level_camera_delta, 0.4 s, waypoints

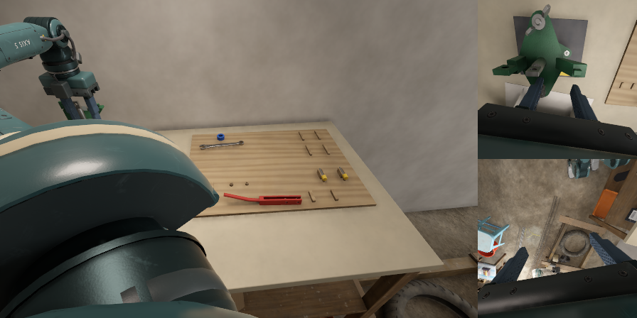R 489 186 -205, 0 100 0, -58 0 81, 110. L -419 327 563, -2 100 1, 100 2 -6, 49. Base. Head 54 40. Camera 556, 0 65 76, 100 0 0

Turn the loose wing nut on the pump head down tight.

R502502499500500500500 L504442510499499498495 B500500500 E500500
